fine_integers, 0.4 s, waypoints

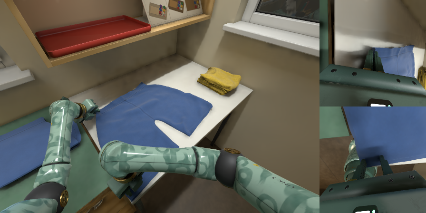R 305 89 777, -6 -8 -100, 76 -65 0, 40. L 652 329 787, 66 -14 -74, 43 -74 52, 4. Base. Head 0 46. Camera 168 0 1321, 70 0 -72, 0 -100 0
30454,8877,77720,28137,12846,-1364,3962,65224,32899,78682,24762,8793,8652,375,0,0,0,-4,8005

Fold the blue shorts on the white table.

30432,8892,77264,28140,12843,-1364,3962,65224,32896,78678,24763,8800,8652,560,0,7,-2,-4,8000
